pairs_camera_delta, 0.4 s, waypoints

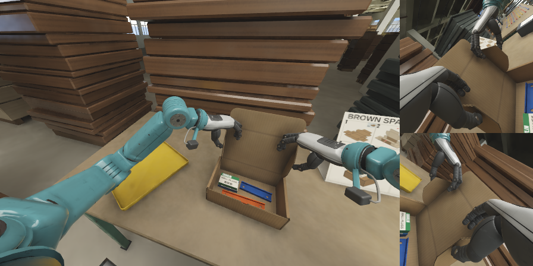R 277 74 414, -11 50 86, -37 -82 44, 50, tips 15 15 124, 22 80 126, 4 80 125. L 103 27 477, 36 63 69, -87 49 2, 51, tips 16 -14 124, 21 -80 126, 5 -80 125. Base. Head 24 37. Camera 1336, 0 -80 -59

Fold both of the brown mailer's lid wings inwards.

R: position x=+41 y=-8 z=-28 rotation rx=-4.2 ry=-13.5 rz=+8.6 grip=+18 thumb thumb_x=+1 thumb_y=-11 thumb_z=+0 index index_x=+0 index_y=+7 index_z=+0 middle middle_x=+0 middle_y=+7 middle_z=+0 | L: position x=-40 y=-27 z=-3 rotation rx=-14.4 ry=+7.6 rz=-3.4 grip=+16 thumb thumb_x=+0 thumb_y=+9 thumb_z=+0 index index_x=+0 index_y=-7 index_z=+0 middle middle_x=+0 middle_y=-7 middle_z=+0 | base forward=+0 left=+0 turn_left=+0.0
